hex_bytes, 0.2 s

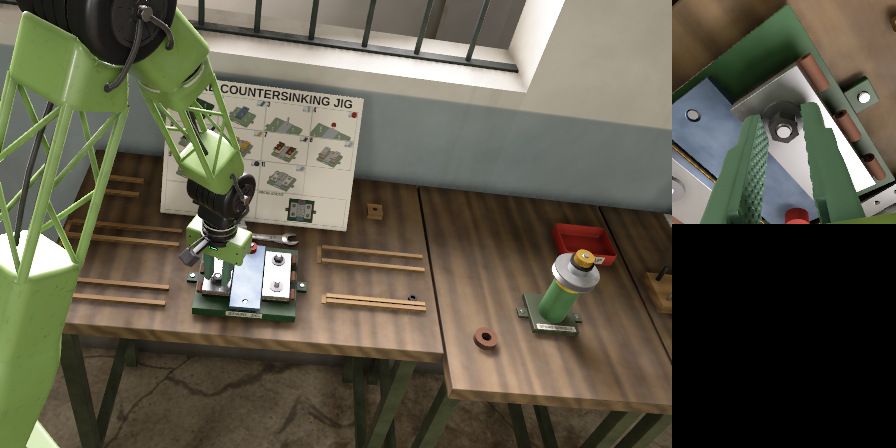R -87 959 827, 0 100 0, -94 0 33, 25. Base. Camera 1003, 11 68 73, 99 -15 0

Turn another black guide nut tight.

8018007F080080250CC3D800800800
